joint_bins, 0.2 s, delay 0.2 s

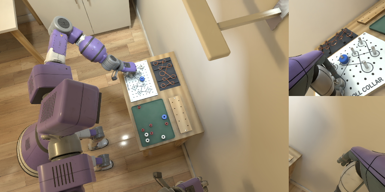R joints 21 117 20 111 102 -61 32, 473 -339 402, 0 0 -100, 100 0 0, 96, tips 15 -12 123, 21 106 124, 4 106 125, -13 107 122. L joints 80 82 -93 122 21 -42 75, 412 322 28, 0 0 -100, -100 -1 0, 11, tips 15 -28 124, 16 -64 126, 7 -45 63, -10 -42 56. Torso joints 433. Base. Camera 333 -258 1298, 9 32 -94, 96 -27 0

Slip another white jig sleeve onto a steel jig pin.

128 128 128 128 128 128 128 255 128 128 128 128 128 128 128 128 128 128 128 128 134 133 133 137 141 121 119 54 128 128 128 128 127 128 128 130 132 128 128 130 128 128 128 128
